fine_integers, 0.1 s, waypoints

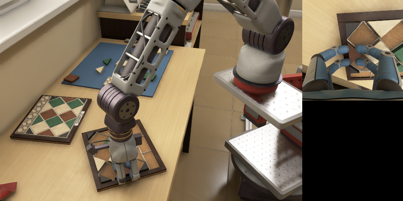R 900 122 14, 0 0 -100, -14 -99 0, 13, tips 18 -15 130, 18 14 131, -18 13 130, -18 -14 130. Base. Camera 1085 645 670, -37 -72 -59, -89 46 0
89986,12201,1416,-31311,2210,68,1282,1830,-1495,13044,1842,1387,13076,-1842,1324,13026,-1842,-1432,12975,0,0,0

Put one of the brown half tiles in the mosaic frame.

89888,12020,2230,-31331,2132,70,1690,1830,-1732,13045,1842,1591,13076,-1842,1411,13010,-1842,-1590,12978,3,-8,-6
